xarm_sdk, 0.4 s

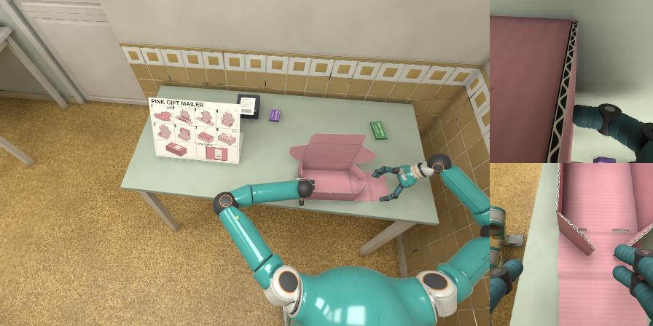R 509 -190 113, 1 57 -82, 100 5 4, 89, tips 0 -57 146, 12 49 146, -12 49 147. L 561 126 20, 52 -9 -85, 6 100 -7, 5, tips 0 9 125, 12 -14 126, -12 -13 128. Base. Camera -15 318 1174, 51 5 -86, 4 -100 -3
right.set_servo_cartesian([508.6, -189.9, 112.7, 177.1, -34.6, 94.5])
right.set_gripper_position(601)
right.move_thumb(0.0, -56.9, 146.0)
right.move_index(11.5, 49.5, 146.5)
right.move_middle(-11.5, 49.2, 146.6)
left.set_servo_cartesian([560.9, 126.4, 19.8, -175.5, 31.8, 179.1])
left.set_gripper_position(34)
left.move_thumb(0.0, 8.8, 124.9)
left.move_index(11.5, -13.6, 126.2)
left.move_middle(-11.5, -13.2, 127.6)
base.move(0.0, 0.0, 0.0)

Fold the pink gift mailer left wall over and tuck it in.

right.set_servo_cartesian([510.9, -167.1, 128.7, 168.4, -20.0, 118.3])
right.set_gripper_position(386)
right.move_thumb(0.0, -43.5, 142.4)
right.move_index(11.5, 28.5, 130.2)
right.move_middle(-11.5, 29.2, 130.3)
left.set_servo_cartesian([559.6, 126.9, 6.2, -175.7, 30.8, 179.0])
left.set_gripper_position(2)
left.move_thumb(0.0, -5.4, 116.8)
left.move_index(11.5, -4.6, 122.4)
left.move_middle(-11.5, 0.3, 121.6)
